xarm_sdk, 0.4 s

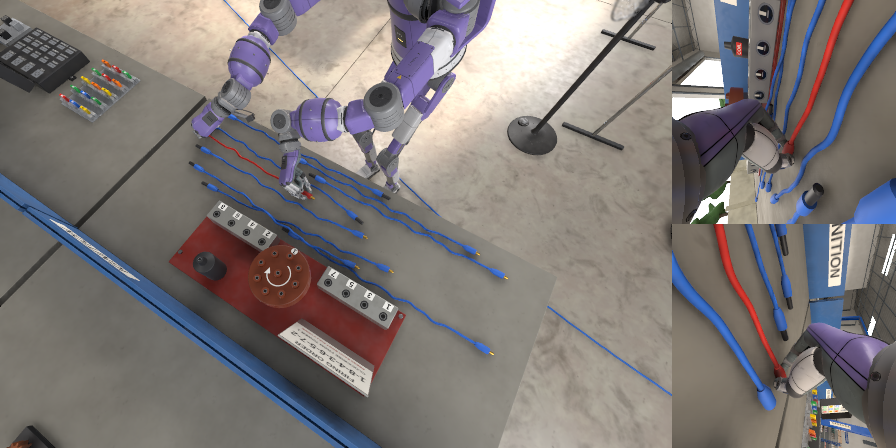R 749 -210 14, 22 -67 -71, 95 30 1, 3, tips 15 33 124, 16 59 125, 6 44 65, -10 42 57. L 607 217 14, -23 67 -70, -95 -32 0, 3, tips 15 -33 124, 16 -59 126, 6 -44 64, -10 -41 56. Base. Camera 805 649 871, -23 -31 -92, -79 61 -1
right.set_servo_cartesian([748.9, -210.2, 13.8, 179.5, 44.9, 107.3])
right.set_gripper_position(29)
right.move_thumb(14.9, 33.5, 123.9)
right.move_index(15.7, 59.0, 125.2)
right.move_middle(6.4, 44.4, 64.8)
right.move_ring(-10.1, 41.8, 56.9)
left.set_servo_cartesian([607.3, 216.9, 14.1, 179.7, 45.2, -71.4])
left.set_gripper_position(27)
left.move_thumb(14.9, -33.3, 124.2)
left.move_index(16.0, -58.7, 125.8)
left.move_middle(6.2, -44.0, 64.2)
left.move_ring(-9.9, -41.3, 56.5)
base.move(0.0, 0.0, 0.0)

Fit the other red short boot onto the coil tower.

right.set_servo_cartesian([743.6, -200.8, 83.8, 176.6, 36.1, 102.7])
right.set_gripper_position(0)
right.move_thumb(17.9, 58.0, 114.4)
right.move_index(19.8, 35.5, 114.7)
right.move_middle(6.4, 45.4, 62.5)
right.move_ring(-10.0, 42.2, 56.1)
left.set_servo_cartesian([609.7, 208.3, 84.3, 179.8, 36.1, -71.4])
left.set_gripper_position(0)
left.move_thumb(17.9, -58.8, 114.7)
left.move_index(20.9, -33.8, 113.7)
left.move_middle(6.2, -45.0, 62.9)
left.move_ring(-9.9, -42.7, 56.0)
